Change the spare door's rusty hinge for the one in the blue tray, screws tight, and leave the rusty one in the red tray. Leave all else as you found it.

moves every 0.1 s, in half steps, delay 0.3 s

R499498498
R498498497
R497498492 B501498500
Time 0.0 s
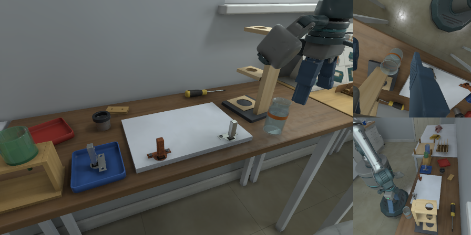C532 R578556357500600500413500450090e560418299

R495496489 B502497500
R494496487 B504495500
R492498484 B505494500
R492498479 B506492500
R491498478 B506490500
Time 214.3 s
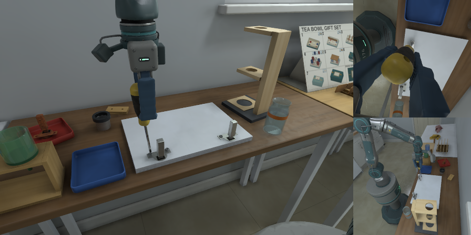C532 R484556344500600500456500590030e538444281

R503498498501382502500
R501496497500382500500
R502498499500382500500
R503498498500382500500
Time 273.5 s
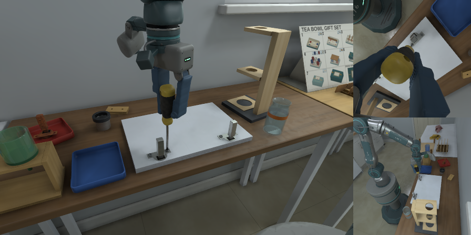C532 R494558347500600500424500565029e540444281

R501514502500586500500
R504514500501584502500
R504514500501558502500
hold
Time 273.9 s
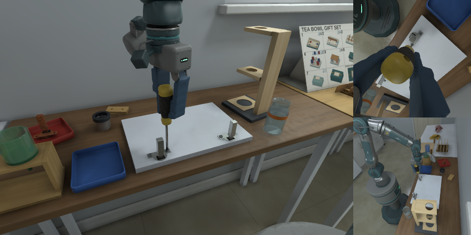C532 R494558348500600499445501584030e540444282

hold
hold
R502508496502498499500
R502502496502494499500
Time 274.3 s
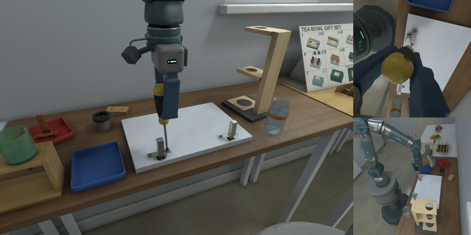C532 R494558348499600499472501596029e540444282

R502492496502494499500
R503482498
R503480498
hold
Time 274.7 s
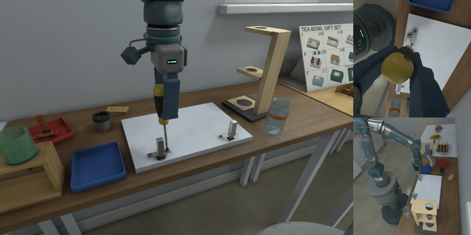C532 R494558348500600500469500595030e540444281

hold
hold
R496484512500498500500
R494472525500496500500
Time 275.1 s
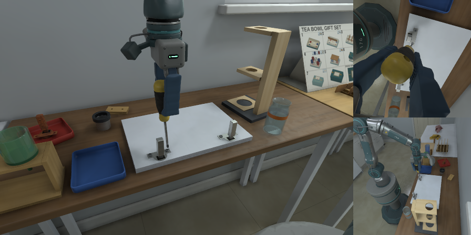C532 R494556348500600500469500595030e541444280

R500468545501482497500
R516476556502462496500
R534482573505436492500
R547488586506416487500
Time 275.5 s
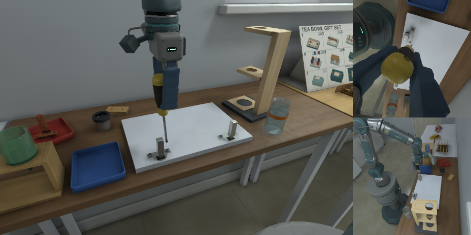C532 R494552352500600500464500593029e540444282

R556490597504402483500
R561496604502396480500
R564500609498394478500
R565504610495392477500
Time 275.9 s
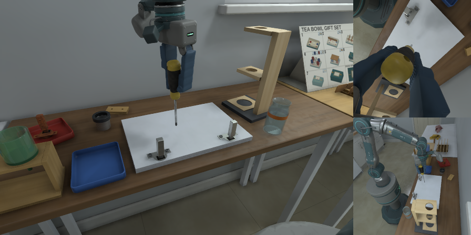C532 R502549369507600504421503562030e538446290

R566506612491392475500
R565510610489392471500
R563510611485394469500
R562512610482396469500
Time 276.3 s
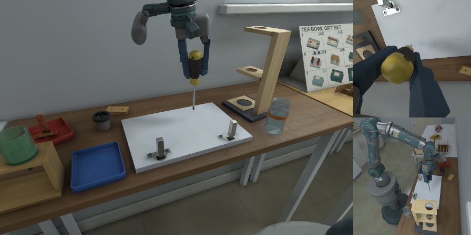C532 R514550391517598509402517491030e537452304

R565512610478398469500
R562516610476398466500
R563520611470400464500
R562524610468402464500
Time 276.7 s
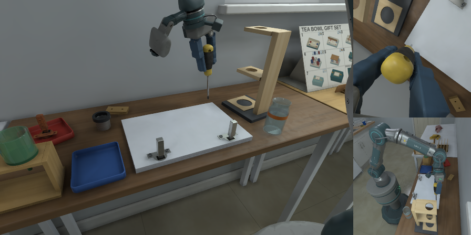C532 R527553414528595513438528427030e535461320

R559526600467412466500
R549526585471424469500
R538526564478444476500
R525528543485462484500
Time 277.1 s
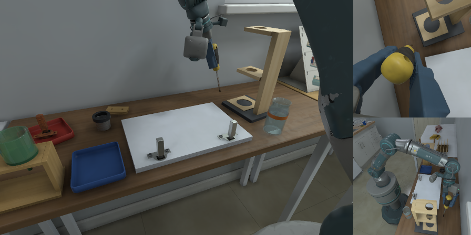C532 R538557433539591514497517402029e535471333

R513530520494480490500
R500530504
R498524497
R498518497
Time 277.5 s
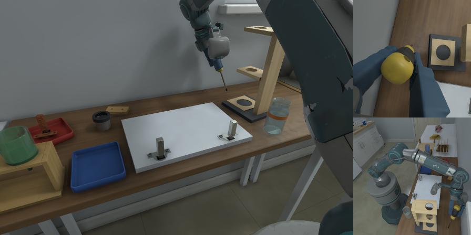C532 R545564446546587516534499406030e535486345

R499516498
hold
hold
hold
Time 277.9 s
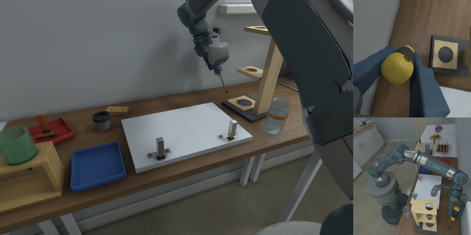C532 R545567446549585518534500406030e534487345

R502514499499500506504
hold
R502516496498500508500
R492522491497500514500
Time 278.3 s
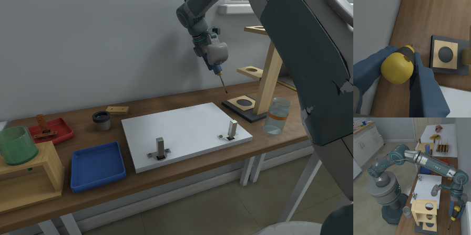C532 R545567446549585517534499406029e534487346

R480532484496500519500
R469540482492500521500
R471540480491500523504
R472530482491500523500
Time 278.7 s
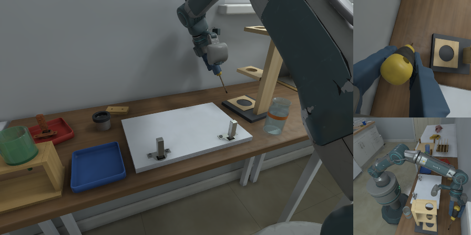C532 R542568445545588516534500406030e534487345

R473526479493502523500
R473528479494502520500
R473530479494500520500
R476532484491500520500
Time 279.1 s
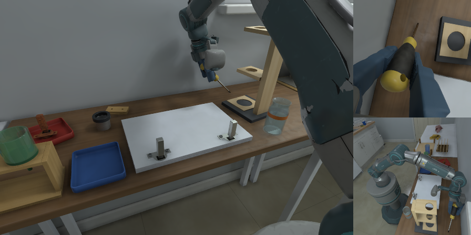C532 R537576442533594512534500406030e535487345

R477530486491500520500
R479534485493500519500
R483536485494500520500
R487536487494500520500
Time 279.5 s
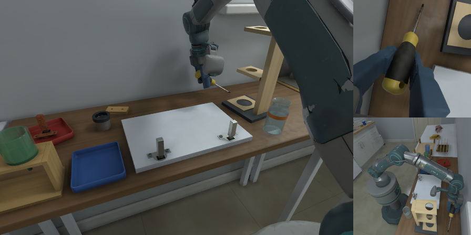C532 R532582439521598507534499406029e536488346

R490534488494500520500
R488536489493500519500
R491532489495500518500
R496522493496500512500
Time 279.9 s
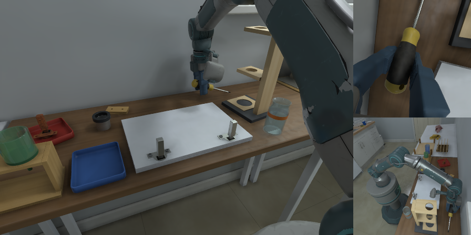C532 R529590437509600503534500406029e539489348

hold
hold
hold
hold
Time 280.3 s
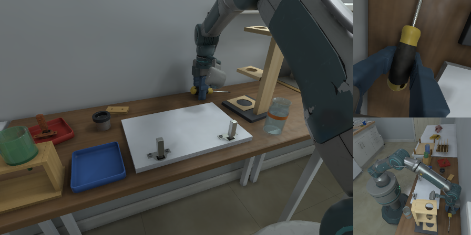C532 R528594436500600500534500406029e541491349

R500506496498500501510
hold
R500506496500500500512
hold
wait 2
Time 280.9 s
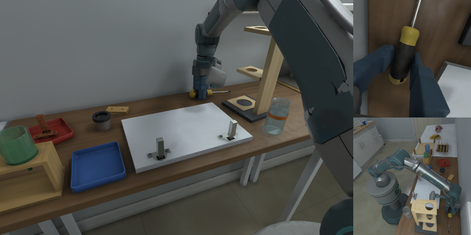C532 R528594436500600500534500406042e541491349

R501496490
R503482486
R503456486
R501432490503500501503
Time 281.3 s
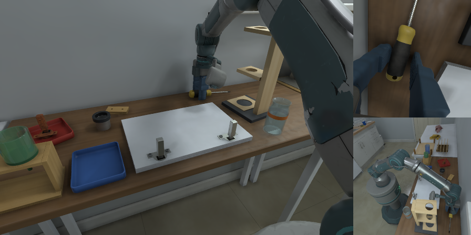C532 R528594436500600500534500406042e541491349

R495424484507500500500
R488430474513500501506
R482432464519500504500
R480434458525500506504
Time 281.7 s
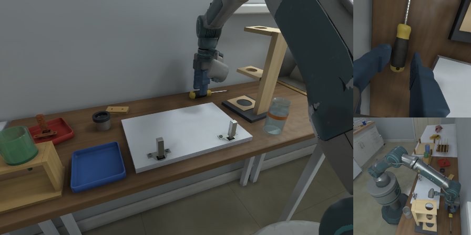C532 R528585434500600501534501406042e541486346

R480434453527500505500
R480436453525498506500
R482442460522498505500
R485450465519500504503
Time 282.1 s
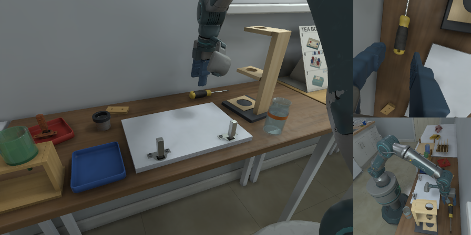C532 R525571426497598518534518408052e542467329

R487462473514500503500
R492472479509500504500
R495486489
hold
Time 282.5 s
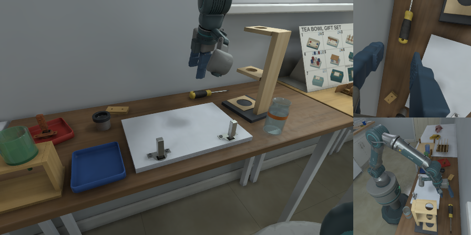C532 R522562420494595530534531411055e542458318

R499496498
hold
hold
R501498497
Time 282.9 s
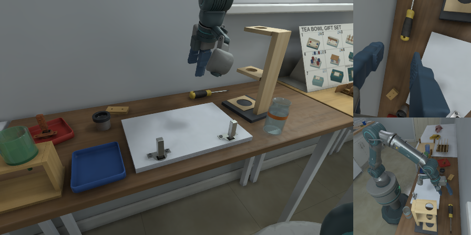C532 R521560418492594533533533412055e543456313

hold
hold
R498498497
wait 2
R501496497
hold
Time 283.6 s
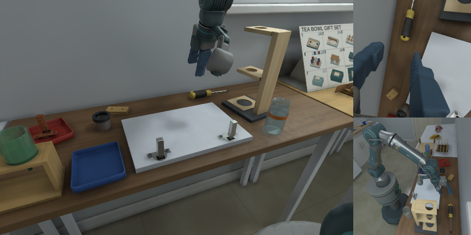C532 R521560418492594533533533412055e543456313

hold
hold
hold
hold
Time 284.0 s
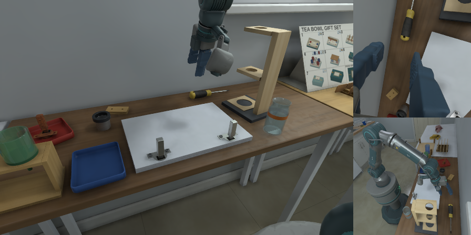C532 R521559418492594533533533412055e543456313

hold
hold
hold
hold
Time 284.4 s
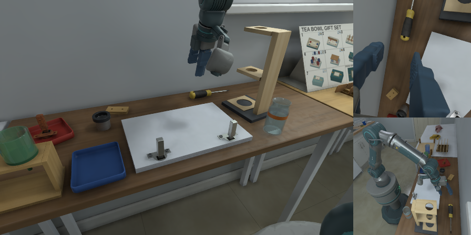C532 R521559418492594533533533412055e543456313

done
